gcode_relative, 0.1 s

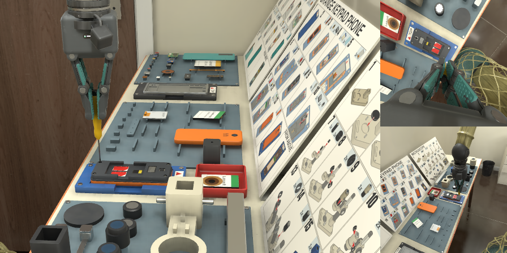R 522 -116 126, -1 0 -100, -98 -18 1, 6. Base. Camera 726 -852 404, -6 92 -39, 100 7 0

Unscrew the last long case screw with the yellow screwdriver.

G91 G1 X-0.1 Y0.2 Z-1.5 A0.0 B0.0 C-0.3 S0.0
